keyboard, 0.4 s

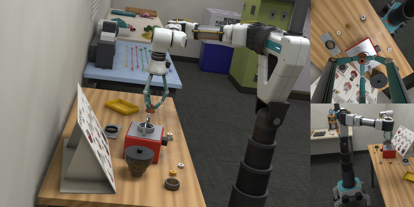R 62 561 1555, 0 100 0, 42 0 -91, 18, tips 0 -16 199, 13 8 199, -13 8 199. Base. Camera 772, 5 33 94, 99 -14 0

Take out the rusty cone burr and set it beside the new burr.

> d29 f30 w95 x14
